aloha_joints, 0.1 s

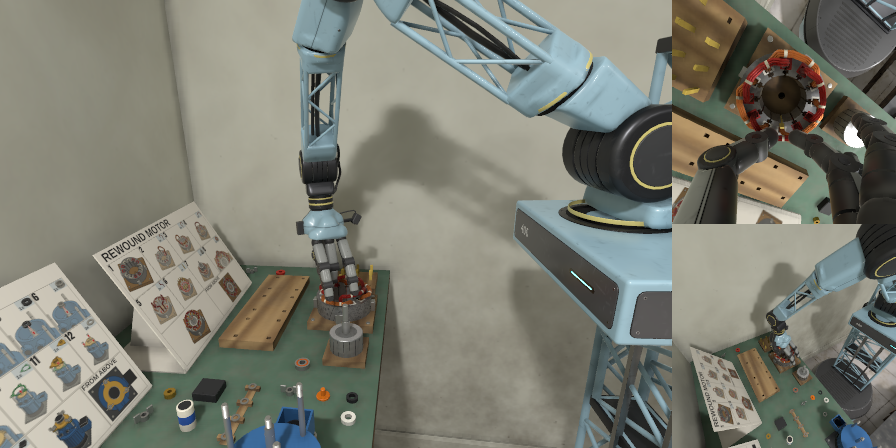R joints -6 51 -43 116 57 44 168, 562 -249 873, -4 9 -100, -45 89 10, 13, tips 0 -20 175, 30 96 175, 0 16 178, -30 96 175. Torso joints 564. Base. Camera 438 639 1292, 10 -95 -30, -99 -10 -4
[-0.109, 0.885, -0.754, 2.021, 0.987, 0.764, 2.936, 0.08, 0.000, -0.020, 0.175, 0.030, 0.096, 0.175, 0.000, 0.016, 0.178, -0.030, 0.096, 0.175, 0.564, 0.000, 0.000, 0.000]

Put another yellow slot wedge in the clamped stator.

[-0.064, 0.865, -0.754, 2.017, 0.931, 0.766, 2.806, 0.09, 0.000, -0.019, 0.175, 0.030, 0.111, 0.167, 0.000, 0.017, 0.178, -0.030, 0.113, 0.165, 0.564, 0.000, 0.000, 0.000]
